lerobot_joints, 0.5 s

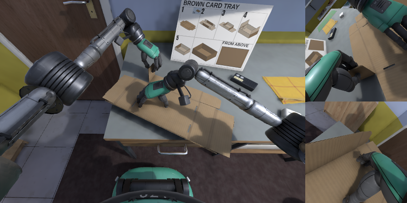R joints 56 36 -57 109 76 -69 -32, 436 -2 795, 1 3 -100, 3 100 3, 96, tips 15 -11 122, 21 106 124, 4 106 125, -13 107 121, -28 104 102. L joints 85 1 -48 31 83 -92 -85, 619 10 847, 1 0 -100, 33 94 0, 2, tips 17 -45 119, 21 -60 123, 4 -63 123, -12 -65 122, -27 -87 110. Torso joints 183. Base. Head 0 44. Camera 166 0 1219, 57 0 -82, 0 -100 0
{"right_j1.pos": 56.2, "right_j2.pos": 36.4, "right_j3.pos": -56.8, "right_j4.pos": 109.1, "right_j5.pos": 76.2, "right_j6.pos": -68.7, "right_j7.pos": -31.5, "right_grip.pos": 100, "right_thumb_x.pos": 15.1, "right_thumb_y.pos": -11.4, "right_thumb_z.pos": 122.1, "right_index_x.pos": 21.2, "right_index_y.pos": 105.7, "right_index_z.pos": 123.9, "right_middle_x.pos": 4.0, "right_middle_y.pos": 106.0, "right_middle_z.pos": 124.8, "right_ring_x.pos": -12.7, "right_ring_y.pos": 107.0, "right_ring_z.pos": 121.3, "right_little_x.pos": -28.1, "right_little_y.pos": 104.2, "right_little_z.pos": 101.9, "left_j1.pos": 85.1, "left_j2.pos": 1.3, "left_j3.pos": -48.2, "left_j4.pos": 31.4, "left_j5.pos": 83.2, "left_j6.pos": -92.3, "left_j7.pos": -85.3, "left_grip.pos": 2, "left_thumb_x.pos": 16.8, "left_thumb_y.pos": -44.5, "left_thumb_z.pos": 118.6, "left_index_x.pos": 20.8, "left_index_y.pos": -59.5, "left_index_z.pos": 123.3, "left_middle_x.pos": 4.5, "left_middle_y.pos": -63.1, "left_middle_z.pos": 123.4, "left_ring_x.pos": -12.4, "left_ring_y.pos": -65.1, "left_ring_z.pos": 121.9, "left_little_x.pos": -27.5, "left_little_y.pos": -86.6, "left_little_z.pos": 109.9, "t1.pos": 183.0, "forward.pos": 0.0, "left.pos": 0.0, "turn_left.pos": 0.0, "pan.pos": 0.0, "tilt.pos": 44.0}

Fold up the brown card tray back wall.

{"right_j1.pos": 55.6, "right_j2.pos": 36.6, "right_j3.pos": -56.6, "right_j4.pos": 108.9, "right_j5.pos": 76.5, "right_j6.pos": -67.9, "right_j7.pos": -32.3, "right_grip.pos": 91, "right_thumb_x.pos": 15.1, "right_thumb_y.pos": -8.0, "right_thumb_z.pos": 122.9, "right_index_x.pos": 21.5, "right_index_y.pos": 106.3, "right_index_z.pos": 124.0, "right_middle_x.pos": 4.0, "right_middle_y.pos": 105.9, "right_middle_z.pos": 124.9, "right_ring_x.pos": -12.8, "right_ring_y.pos": 106.2, "right_ring_z.pos": 121.4, "right_little_x.pos": -28.0, "right_little_y.pos": 104.1, "right_little_z.pos": 102.6, "left_j1.pos": 85.0, "left_j2.pos": 1.2, "left_j3.pos": -48.3, "left_j4.pos": 31.4, "left_j5.pos": 83.2, "left_j6.pos": -92.2, "left_j7.pos": -85.1, "left_grip.pos": 0, "left_thumb_x.pos": 19.0, "left_thumb_y.pos": -60.6, "left_thumb_z.pos": 111.6, "left_index_x.pos": 20.3, "left_index_y.pos": -49.4, "left_index_z.pos": 120.6, "left_middle_x.pos": 4.5, "left_middle_y.pos": -55.7, "left_middle_z.pos": 121.9, "left_ring_x.pos": -12.5, "left_ring_y.pos": -58.1, "left_ring_z.pos": 121.1, "left_little_x.pos": -27.6, "left_little_y.pos": -88.3, "left_little_z.pos": 109.8, "t1.pos": 182.8, "forward.pos": 0.1, "left.pos": 0.0, "turn_left.pos": 0.0, "pan.pos": 0.0, "tilt.pos": 43.9}
